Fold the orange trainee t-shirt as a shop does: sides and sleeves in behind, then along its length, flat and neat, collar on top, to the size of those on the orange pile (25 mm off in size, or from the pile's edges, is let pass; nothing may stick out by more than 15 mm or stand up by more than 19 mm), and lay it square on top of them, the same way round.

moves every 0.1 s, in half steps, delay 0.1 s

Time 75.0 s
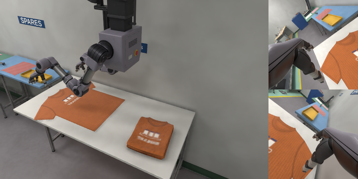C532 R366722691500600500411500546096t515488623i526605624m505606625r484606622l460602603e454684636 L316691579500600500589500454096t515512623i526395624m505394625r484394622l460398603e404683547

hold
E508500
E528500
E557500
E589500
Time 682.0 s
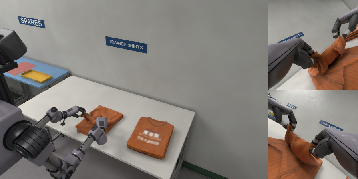C532 R436749529491566575492425565000t515545621i522560626m505560626r489553622l470554609e407724407 L401749550566566536442575468000t515454621i522440625m505442625r489447622l470445609e319723455

R492524484 L490524485
R492524484 L491524487
R493522486 L493522486
R494520488 L493522486
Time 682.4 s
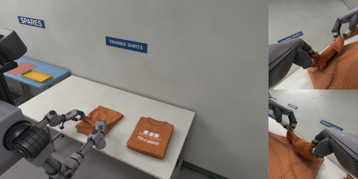C532 R435754526491566575492425566000t515545621i522560626m505560626r489553622l470554609e406725404 L399754547566566536442575468000t515454621i522440625m505442625r489447622l470445609e317724453

R494518488 L494520488
R495512491 L496512493
hold
hold
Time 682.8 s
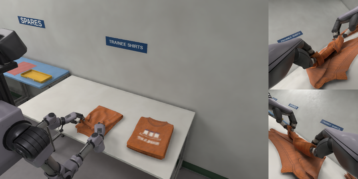C532 R433758524491566575492425565000t515545621i522560626m505560626r489553622l470554609e406725402 L398758545566566536442575468000t515454621i522440625m505442625r489447622l470445609e316725452

hold
hold
hold
R501500502
L501498502
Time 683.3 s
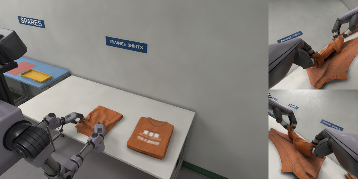C532 R434758524491566575492425566000t515545621i522560626m505560626r489553622l470554609e406725403 L398758545566566536442575468000t515454621i522440625m505442625r489447622l470445609e316725452

hold
hold
hold
R499500494496496500500 L497504495500504504500
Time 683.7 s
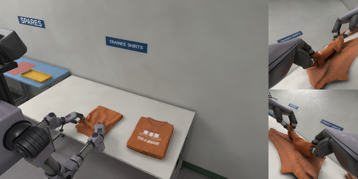C532 R434758524491566575492425566000t515545621i522560626m505560626r489553622l470554609e406725403 L398757545566566536442575468000t515454621i522440625m505442625r489447622l470445609e316725452

R497502490489494501500t503522489 L495506491498506510500i499517494
R499504489487494500500t502514494i499487495m500492497r500502500l500502500 L495504491495506512500t502487494i499513496m500506498r500498500l500499500
R498502492486494498500t501501500i499494498m500496499r500504500l499504500 L495504494493504513500t501500500i500506498m500502499r500495500l499496500
R499502494487494497500t500487502i500502499m500502499r499507499l499505500 L494502496495504512500t500513503i500498500m500496500r499490500l498493500
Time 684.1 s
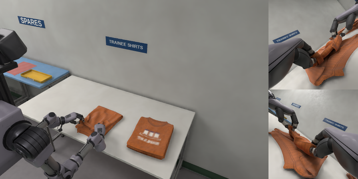C532 R433758522488572568488431571000t515544622i522560626m505559626r489555622l470556609e406725403 L397759543562572531435569468000t515455622i522441626m505442625r489445622l470444609e317725451

R500502491487496497500t500490503i500499500m500499500r500504500l499504500 L494504496495506512500t499511503i500501500m500499500r500495500l499495500
R501502488485496497500t499487502i500503500m500504500r499506500l499506500 L491504496493506513500t499513502i500496500m500495500r500495500l499495500
R502504486485494497500i500503500m500504500r500505500l499505500 L487502493494506514500t500507501i500496500r500497500l499496500
R504504482487494497500t500496500l499504500 L484502490496504513500t500504500m500497500
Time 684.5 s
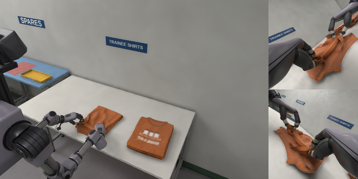C532 R433759519487579560484439578016t515531625i522562625m505562625r488562622l469563609e405725403 L395759542556579525427561469016t515469624i522439625m505438625r488438622l469437609e317725451

R505502475489496496500 L478504489495504512500t500501500
R504502469493496499500 L475502486496506506500
R503502467498494501500t500501500 L469502484498506501500
R503500467503494501500 L469500484501506497500
